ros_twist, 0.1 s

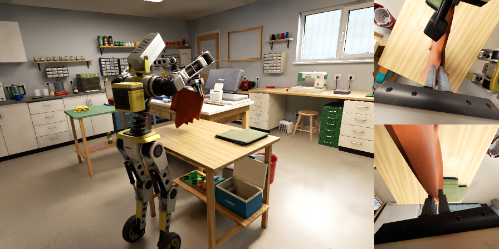R 469 -175 307, -1 -30 -95, 100 0 -1, 11. L 468 14 364, 1 -27 -96, -100 0 -1, 7. Base. Camera -924 -1046 549, 78 57 -27, 58 -82 -5

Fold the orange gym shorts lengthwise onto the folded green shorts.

right_twist: {linear: {x: 0.000, y: 0.037, z: -0.012}, angular: {x: 0.35, y: -0.01, z: 0.00}}
right_gripper: {position: 0.005}
left_twist: {linear: {x: -0.002, y: 0.006, z: 0.049}, angular: {x: 0.36, y: -0.01, z: 0.01}}
left_gripper: {position: 0.006}
cmd_vel: {linear: {x: 0.000, y: 0.000}, angular: {z: 0.00}}
